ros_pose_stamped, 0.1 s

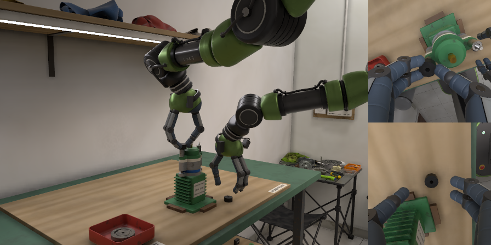R 571 -87 64, 0 0 -100, -99 12 0, 60, tips 0 -39 145, 12 38 147, -12 38 147. L 639 39 197, 3 4 -100, -50 -87 -5, 13, tips 0 15 143, 12 -15 145, -12 -15 145. Base. Camera 60 715 366, 64 -76 -12, -76 -65 0
right_pose: {position: {x: 0.5708, y: -0.0871, z: 0.0645}, orientation: {x: -0.662, y: 0.750, z: -0.001, w: 0.001}}
right_gripper: {position: 0.0601}
right_thumb: {thumb_x: 0.0000, thumb_y: -0.0392, thumb_z: 0.1452}
right_index: {index_x: 0.0115, index_y: 0.0382, index_z: 0.1466}
right_middle: {middle_x: -0.0115, middle_y: 0.0380, middle_z: 0.1467}
left_pose: {position: {x: 0.6389, y: 0.0393, z: 0.1969}, orientation: {x: -0.966, y: 0.257, z: -0.011, w: 0.023}}
left_gripper: {position: 0.0127}
left_thumb: {thumb_x: 0.0000, thumb_y: 0.0147, thumb_z: 0.1430}
left_index: {index_x: 0.0115, index_y: -0.0154, index_z: 0.1453}
left_middle: {middle_x: -0.0115, middle_y: -0.0149, middle_z: 0.1451}
base: {forward: 0.0000, left: 0.0000, turn_left: 0.000}

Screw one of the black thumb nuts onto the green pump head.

right_pose: {position: {x: 0.5713, y: -0.0869, z: 0.0642}, orientation: {x: -0.661, y: 0.750, z: -0.001, w: 0.001}}
right_gripper: {position: 0.0606}
right_thumb: {thumb_x: 0.0000, thumb_y: -0.0389, thumb_z: 0.1452}
right_index: {index_x: 0.0115, index_y: 0.0387, index_z: 0.1466}
right_middle: {middle_x: -0.0115, middle_y: 0.0377, middle_z: 0.1468}
left_pose: {position: {x: 0.6386, y: 0.0397, z: 0.1980}, orientation: {x: -0.815, y: 0.579, z: -0.022, w: 0.030}}
left_gripper: {position: 0.0002}
left_thumb: {thumb_x: 0.0000, thumb_y: -0.0203, thumb_z: 0.1210}
left_index: {index_x: 0.0115, index_y: 0.0143, index_z: 0.1303}
left_middle: {middle_x: -0.0115, middle_y: 0.0131, middle_z: 0.1310}
base: {forward: 0.0000, left: 0.0001, turn_left: 0.000}
